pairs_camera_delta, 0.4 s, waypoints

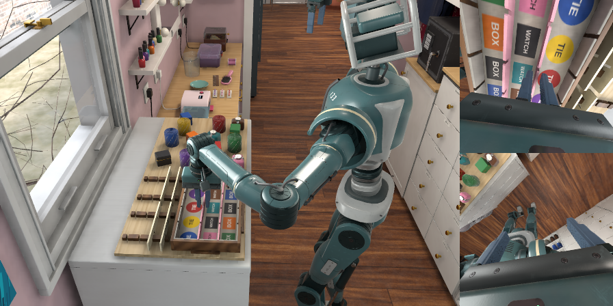R 312 -467 1425, 0 82 57, 47 -50 73, 110. L -81 151 1187, 0 82 57, -100 -3 4, 15. Base. Camera 843, 0 -83 -56

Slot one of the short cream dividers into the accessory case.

R: position x=+0 y=+0 z=+0 | L: position x=-49 y=-8 z=-47 rotation rx=+0.0 ry=+0.1 rz=+0.0 | base forward=+0 left=+0 turn_left=+0.0
